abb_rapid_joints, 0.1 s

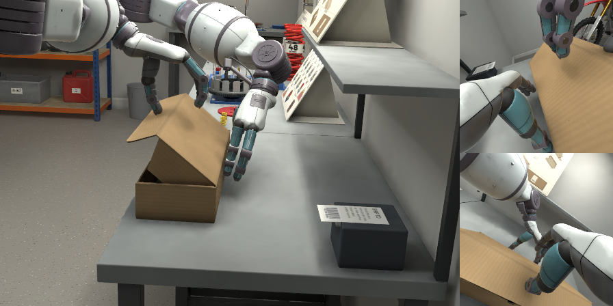R joints 115 35 -95 126 31 -90 95, 684 1 931, 24 -1 -97, 97 -3 24, 75, tips 22 10 153, 30 106 154, 6 106 154. L joints 115 22 -104 60 135 -65 -59, 809 7 801, -29 0 -96, -4 100 1, 119, tips 21 14 152, 30 -130 154, 6 -130 154. Torso joints 390. Base. Camera 849 -1324 1221, -3 96 -29, 100 5 4
T_ROB_R: MoveAbsJ [115.4,35.0,-94.7,125.8,31.0,-90.0,94.8], vmax, fine, tool0;
T_ROB_R: g_MoveTo 75.1;
T_ROB_R: Set_thumb [21.5,10.2,153.3];
T_ROB_R: Set_index [29.7,105.7,154.5];
T_ROB_R: Set_middle [5.8,105.6,154.3];
T_ROB_L: MoveAbsJ [114.6,21.7,-104.2,59.6,135.0,-65.1,-59.4], vmax, fine, tool0;
T_ROB_L: g_MoveTo 119.0;
T_ROB_L: Set_thumb [21.4,14.0,151.7];
T_ROB_L: Set_index [29.7,-129.6,153.6];
T_ROB_L: Set_middle [5.8,-130.3,154.1];
Set_torso [390.5];
Set_base [0.0,0.0,0.0];

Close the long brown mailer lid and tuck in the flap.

T_ROB_R: MoveAbsJ [114.3,34.9,-95.3,126.2,30.6,-90.3,95.4], vmax, fine, tool0;
T_ROB_R: g_MoveTo 74.6;
T_ROB_R: Set_thumb [21.6,10.5,153.4];
T_ROB_R: Set_index [29.7,105.7,154.7];
T_ROB_R: Set_middle [5.8,105.3,154.3];
T_ROB_L: MoveAbsJ [114.7,21.7,-104.2,59.7,135.0,-65.1,-59.4], vmax, fine, tool0;
T_ROB_L: Set_thumb [21.9,13.8,152.2];
T_ROB_L: Set_index [29.7,-129.5,153.7];
Set_torso [389.6];
Set_base [0.0,-0.1,0.0];
